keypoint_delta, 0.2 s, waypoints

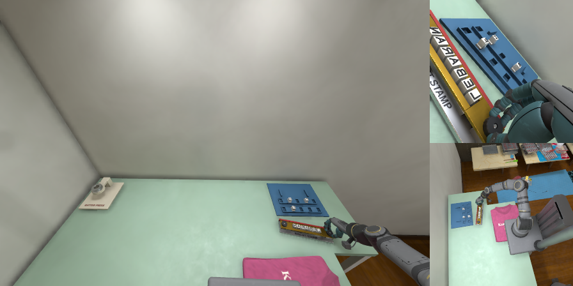R 522 733 328, 0 100 0, -4 0 100, 16, tips 8 25 103, 22 53 105, 4 54 105. Base. Camera 1576, 0 58 81, 100 0 0

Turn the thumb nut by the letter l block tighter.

R500499500499501515502501485t512531486i495484494m500485493 B499501500
